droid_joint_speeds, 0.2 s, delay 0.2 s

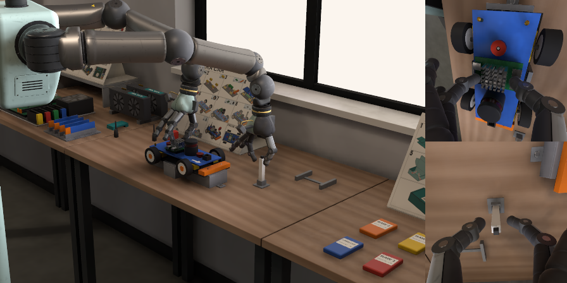R joints 92 16 -130 37 -66 32 11, 701 -313 875, 0 0 -100, -27 96 0, 32, tips 0 -25 145, 23 103 129, 0 24 147, -23 103 129. L joints 96 -8 -119 57 -70 35 -8, 545 -54 896, -25 -6 -97, 93 27 -25, 43, tips 0 29 144, 23 -86 141, 0 -32 147, -23 -85 141. Torso joints 753. Base. Camera -363 -1998 1623, 44 83 -33, 88 -47 0

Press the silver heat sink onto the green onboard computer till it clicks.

[0.00, 0.00, 0.00, -0.01, 0.00, 0.00, 0.00, 0.75, 0.000, 0.000, 0.000, 0.000, 0.000, 0.000, 0.000, 0.000, 0.000, 0.000, 0.000, 0.000, 0.09, 0.14, 0.14, 0.58, 0.08, -0.61, 0.41, 0.57, 0.000, 0.000, 0.000, 0.000, -0.008, -0.011, 0.000, 0.000, 0.000, 0.000, -0.008, -0.007, 0.000, 0.000, 0.000, 0.00]
